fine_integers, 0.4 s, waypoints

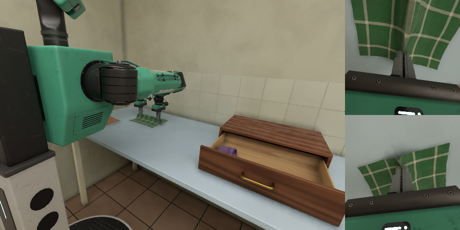R 734 -31 40, 0 1 -100, -97 25 0, 2. L 767 156 40, 0 -1 -100, -99 11 0, 2. Base. Camera -326 -606 462, 87 38 -31, 41 -91 4
73436,-3149,3953,-19246,24786,65,165,76694,15648,4035,20900,-23426,108,169,0,0,0

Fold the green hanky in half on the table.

71609,-3962,12953,-19183,24891,57,0,76187,14328,13035,20913,-23417,78,0,-14,-1,1
